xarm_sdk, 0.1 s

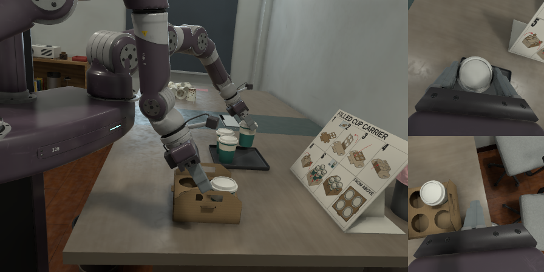R 347 150 153, 51 19 -84, 42 -90 6, 0. L 305 801 143, 54 35 -77, 55 -83 0, 78. Base. Camera 549 -488 493, -31 90 -31, 93 35 10
right.set_servo_cartesian([347.2, 150.0, 152.7, 176.1, -32.9, 27.2])
right.set_gripper_position(0)
left.set_servo_cartesian([305.1, 801.4, 142.9, 180.0, -39.9, 33.4])
left.set_gripper_position(704)
base.move(0.0, 0.0, 0.0)

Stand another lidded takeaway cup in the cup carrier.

right.set_servo_cartesian([347.0, 149.7, 152.6, 176.1, -32.9, 27.2])
left.set_servo_cartesian([304.2, 787.8, 192.0, 179.9, -39.8, 31.9])
left.set_gripper_position(676)
base.move(-0.1, 0.0, 0.0)
